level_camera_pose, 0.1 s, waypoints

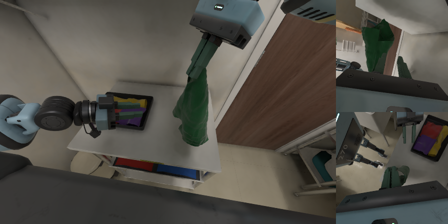R 58 134 234, -40 89 -22, -48 0 88, 2. L -106 293 258, 89 32 34, -35 -1 94, 31. Base. Head 8 50. Camera 517, 0 76 65, 100 0 0
R515534308460589478452500588002 L474573315589532534465499594031 B500500500 E500500

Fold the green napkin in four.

R516534313473595484450500587000 L476575314588531535463499593031 B500501500
